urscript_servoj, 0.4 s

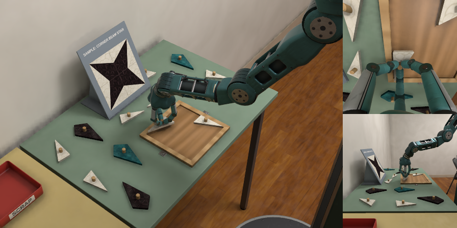R joints 7 26 54 -33 -54 -124, 553 -109 44, 0 0 -100, -64 77 0, 7, tips 0 -12 151, 10 6 151, -10 6 151. Torso joints 812. Base. Camera 134 1075 1290, 22 -68 -69, -95 -31 0
servoj([0.1272, 0.4499, 0.9499, -0.5733, -0.9340, -2.1594])
rq_move(243)
set_thumb([0.000, -0.012, 0.151])
set_index([0.010, 0.006, 0.151])
set_middle([-0.010, 0.006, 0.151])
set_torso([0.812])
set_base([0.000, 0.000, 0.0000])

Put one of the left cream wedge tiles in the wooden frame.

servoj([0.1280, 0.4704, 0.8733, -0.5975, -0.8868, -2.1207])
rq_move(255)
set_thumb([0.000, 0.000, 0.144])
set_index([-0.006, -0.003, 0.141])
set_middle([0.007, -0.004, 0.140])
